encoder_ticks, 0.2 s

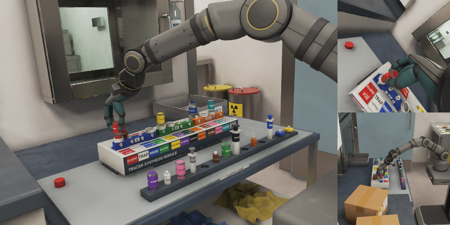R joints -14 49 9 61 -21 35 21, 655 201 912, 0 0 -100, 99 17 0, 16, tips 12 25 104, 20 53 105, 5 53 105. Torso joints 500. Base. Camera -69 567 1145, 77 -59 -25, -62 -78 -7
1887,2600,2149,2742,1814,2450,2291,16,12,25,104,20,53,105,5,53,105,500,0,0,2048

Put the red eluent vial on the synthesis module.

1884,2611,2143,2750,1811,2431,2297,1,15,48,95,18,42,101,5,40,100,500,0,0,2048
